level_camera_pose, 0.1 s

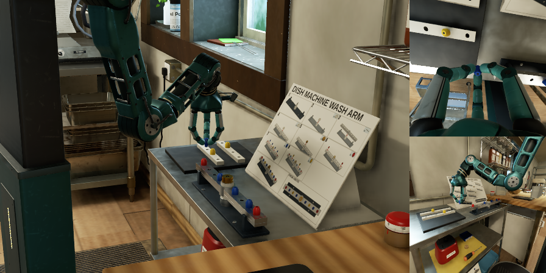R 10 517 1650, 0 100 2, -4 2 -100, 11, tips 0 -14 151, 12 7 151, -12 7 152. Base. Camera 621, 0 29 96, 100 -1 0
R503629662500600502496502400011t500500500i500500500m500500500 B500500500

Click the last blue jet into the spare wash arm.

R504628647500600500493500400000t500519489i476486482m525485482
